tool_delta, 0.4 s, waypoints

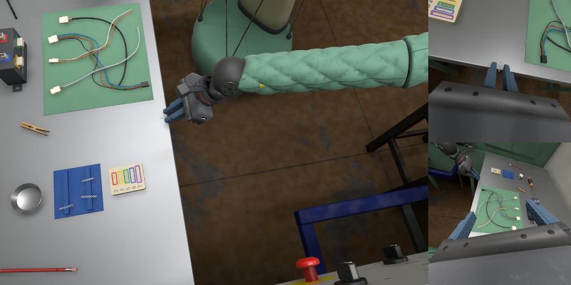R -269 539 735, 9 46 -88, -86 -41 -30, 110. L -76 766 360, -70 70 -13, -19 0 98, 15. Camera 779, 5 94 35, 100 -5 0

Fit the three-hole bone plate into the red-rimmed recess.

R500500500500500500500 L500500501500499500492
